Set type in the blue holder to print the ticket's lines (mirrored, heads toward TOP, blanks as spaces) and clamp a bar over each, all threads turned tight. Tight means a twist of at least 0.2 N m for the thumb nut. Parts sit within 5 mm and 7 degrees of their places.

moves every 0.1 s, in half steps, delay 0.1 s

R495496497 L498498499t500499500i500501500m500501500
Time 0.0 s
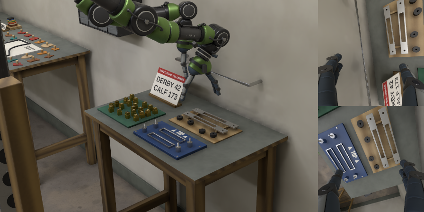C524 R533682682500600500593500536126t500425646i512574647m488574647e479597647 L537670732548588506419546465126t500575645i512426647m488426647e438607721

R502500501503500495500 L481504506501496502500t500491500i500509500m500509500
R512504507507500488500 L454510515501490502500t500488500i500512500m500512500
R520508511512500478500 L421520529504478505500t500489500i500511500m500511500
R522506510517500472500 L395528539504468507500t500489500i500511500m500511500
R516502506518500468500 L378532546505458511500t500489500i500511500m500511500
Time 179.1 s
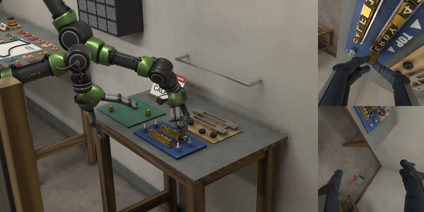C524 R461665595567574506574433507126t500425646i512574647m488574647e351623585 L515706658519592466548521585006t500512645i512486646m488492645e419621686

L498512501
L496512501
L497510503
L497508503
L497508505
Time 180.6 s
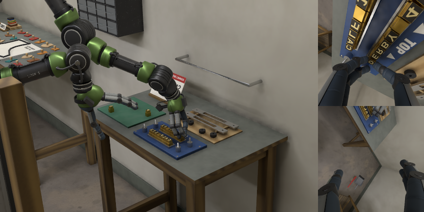C524 R461665595567574506574433507126t500425646i512574647m488574647e351623585 L515712659519592467548521585006t500512645i512486646m488492645e421619685

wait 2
Lt500498500i500504499
Lt500499500i500501500
Lt500501500i500498500m500498500
Lt500503500i500497500m500497500
Li500497499m500496500
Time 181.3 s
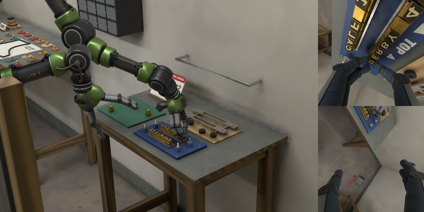C524 R461665595567574506574433507126t500425646i512574647m488574647e351623585 L515713659519592467548521585007t500513645i512485647m488491645e421619685

Lt500503500i500498500
Li500499500m500496501
Lt500502500m500496501
Lm500496501
L498496501m500497501
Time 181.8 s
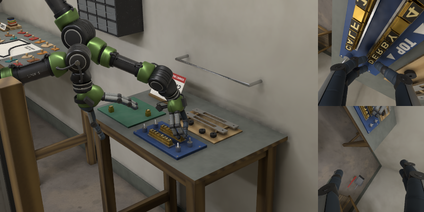C524 R461665595567574506574433507126t500425646i512574647m488574647e351623585 L515712659519592467548521585015t500517645i512483647m488486646e421619685

L497484505t500501500
L495464512501502502500
L486454537504506501500t500508500i500493500m500492500
L473456572507512502500
L460470605511520503500t500506500
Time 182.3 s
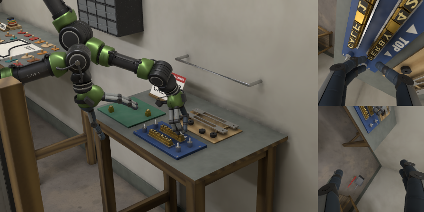C524 R461665595567574506574433507126t500425646i512574647m488574647e351623585 L513707664517593468550520584027t500523645i512479647m488479646e416622688

L454482623516526504500
L453490632520530505500
L451494633523532506500
L451496633525532507500
L451498633525532507500
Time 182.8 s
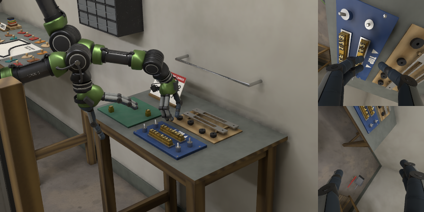C524 R461665595567574506574433507126t500425646i512574647m488574647e351623585 L505705686509597476563513576032t500525645i512476647m488476646e407627695

L451498633527532507500
L451498633526530505500
L450498631526528505500
L451498626524526504500
L455500613520520505500
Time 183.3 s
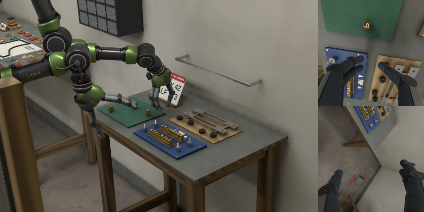C524 R461665595567574506574433507126t500425646i512574647m488574647e351623585 L496705712502600491578504563032t500525645i512476647m488476646e398629700

L465502589515514502500
L475502559511508501500
L486502531
hold
hold
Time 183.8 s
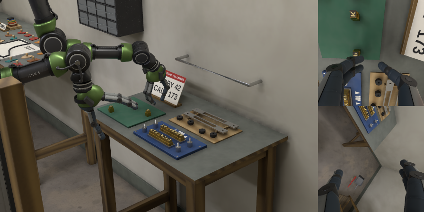C524 R461665595567574506574433507126t500425646i512574647m488574647e351623585 L490705727500600500582500557032t500525645i512476647m488476646e393630701

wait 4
L498498499
hold
hold
B503498498
B510491492
B520481484
